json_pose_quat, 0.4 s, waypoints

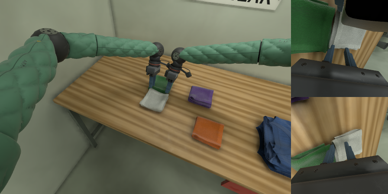R 747 -139 871, -33 23 -92, -84 37 39, 32. L 792 -44 870, -38 10 -92, -83 40 39, 32. Base. Head 0 48. Camera 148 -4 1491, 66 0 -75, 0 -100 0
{"right": {"position": [0.747, -0.139, 0.871], "rotation": [0.080, 0.527, -0.825, -0.188], "gripper": 0.032}, "left": {"position": [0.792, -0.044, 0.870], "rotation": [0.136, 0.527, -0.826, -0.147], "gripper": 0.032}, "base": [0.000, 0.000, 0.000], "head": [-0.002, 0.839]}

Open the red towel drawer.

{"right": {"position": [0.721, -0.156, 0.932], "rotation": [0.016, 0.542, -0.835, -0.098], "gripper": 0.040}, "left": {"position": [0.793, -0.039, 0.932], "rotation": [0.076, 0.537, -0.838, -0.056], "gripper": 0.040}}
